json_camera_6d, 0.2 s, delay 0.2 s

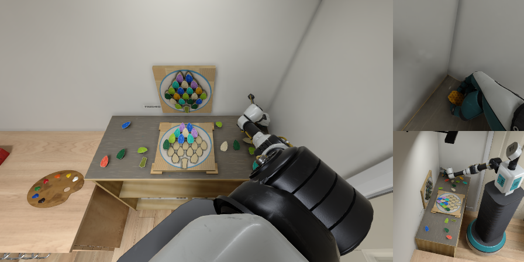R 368 -57 969, -7 28 96, 99 -9 10, 19, tips 15 24 124, 15 72 125, 7 44 71, -10 40 63, -21 39 57. Base. Head -40 52. Camera 746, 0 -61 -79
{"arm": {"position": [0.368, -0.057, 0.969], "rotation": [-0.113, -0.955, 0.273, 0.991, -0.089, 0.098], "gripper": 0.019, "thumb": [0.015, 0.024, 0.124], "index": [0.015, 0.072, 0.125], "middle": [0.007, 0.044, 0.071], "ring": [-0.010, 0.040, 0.063], "little": [-0.021, 0.039, 0.057]}, "base": [0.000, 0.000, 0.000], "head": [-0.699, 0.907]}

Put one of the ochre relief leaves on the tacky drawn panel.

{"arm": {"position": [0.348, -0.081, 0.926], "rotation": [-0.144, -0.953, 0.267, 0.986, -0.115, 0.122], "gripper": 0.004, "thumb": [0.015, 0.027, 0.124], "index": [0.015, 0.067, 0.125], "middle": [0.007, 0.044, 0.068], "ring": [-0.010, 0.041, 0.061], "little": [-0.021, 0.040, 0.055]}, "base": [0.000, 0.000, 0.000], "head": [-0.698, 0.906]}
